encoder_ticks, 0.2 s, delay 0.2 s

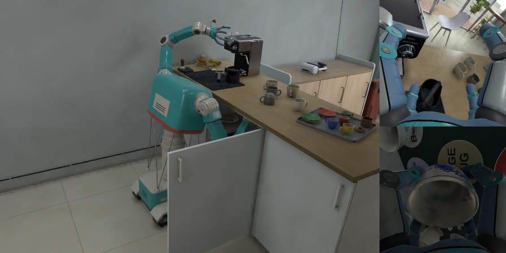R joints 21 24 2 125 16 -103 -109, 482 -344 548, 46 -8 -89, -47 82 -32, 70, tips 0 -43 123, 42 0 123, 0 41 123, -41 0 123. L joints 152 81 -84 104 -87 51 29, 525 154 1175, 83 -49 -24, 8 -32 94, 120, tips 0 67 123, 66 0 123, 0 -67 123, -66 0 123. Torso joints 153. Base. Camera -1029 -1767 1618, 50 75 -43, 84 -54 3
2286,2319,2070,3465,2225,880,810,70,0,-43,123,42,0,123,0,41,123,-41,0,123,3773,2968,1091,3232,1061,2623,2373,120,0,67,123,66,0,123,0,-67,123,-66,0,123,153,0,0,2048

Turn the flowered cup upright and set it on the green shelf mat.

2465,2323,2072,3224,2293,789,775,55,0,-30,121,23,7,119,-2,19,117,-19,6,118,3778,2976,1093,3237,1061,2633,2374,120,0,66,123,67,0,123,0,-67,123,-67,0,123,153,2,0,2044
